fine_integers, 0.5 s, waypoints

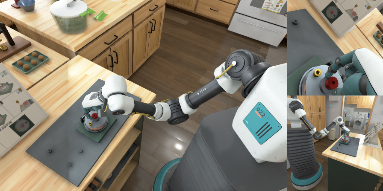R 528 -335 98, 0 0 -100, 87 -50 -1, 0, tips 2 36 124, 29 58 125, 7 45 70, -10 42 62, -22 40 56. Camera 505 149 798, -24 -59 -77, -95 31 6
52783,-33486,9803,-27133,-15743,42,19,173,3608,12392,2945,5777,12515,659,4478,6973,-964,4153,6192,-2160,4032,5570

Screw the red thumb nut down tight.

52792,-33496,9802,-27134,-15743,39,13,1458,4326,12224,2183,4965,12176,659,4472,6888,-972,4146,6120,-2134,4035,5579
